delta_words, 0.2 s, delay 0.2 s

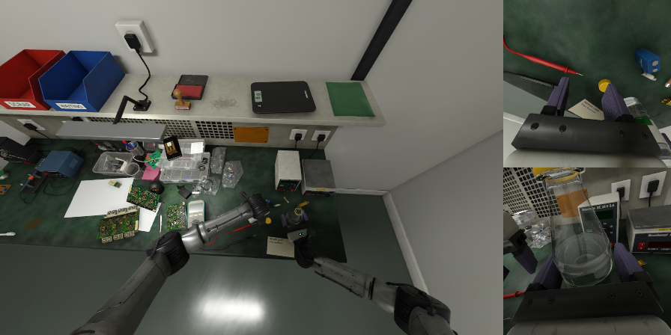R 188 774 195, -22 0 98, 98 0 22, 82. L 24 798 193, 0 100 0, 87 0 49, 55. Base. Head 0 60. Camera 875, 0 87 50, 100 0 0

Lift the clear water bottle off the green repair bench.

R right 1 tipaway 0 close 6 B500500500
